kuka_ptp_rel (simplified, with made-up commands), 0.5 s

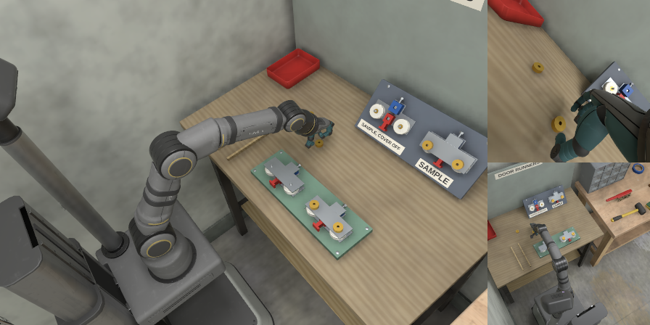R joints 7 24 0 85 6 34 -10, 606 -41 24, 0 0 -100, 100 -1 0, 29, tips 13 11 91, 13 68 91, 6 36 62. Torso joints 387. Base. Camera 102 -608 891, 25 59 -77, 80 -57 -17

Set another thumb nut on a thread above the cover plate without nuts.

PTP_REL {A1 0.11, A2 0.69, A3 0.22, A4 2.19, A5 0.25, A6 -2.87, A7 -0.36}
GRIP(18.1)
SET_thumb({thumb_x 0.0, thumb_y 6.2, thumb_z 0.0})
SET_index({index_x 2.1, index_y -9.9, index_z 0.7})
